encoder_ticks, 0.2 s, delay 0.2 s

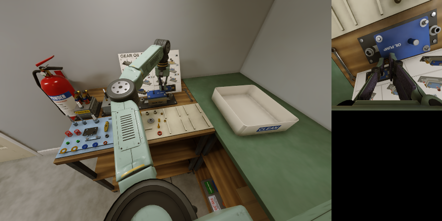R joints -10 102 85 52 83 101 160, 860 -186 98, 0 0 -100, 38 92 0, 11. Torso joints 599. Camera 234 -23 512, 68 -20 -70, -28 -96 0
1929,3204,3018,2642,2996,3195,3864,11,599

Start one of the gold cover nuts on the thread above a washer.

1927,3203,3019,2645,2996,3194,3864,21,599
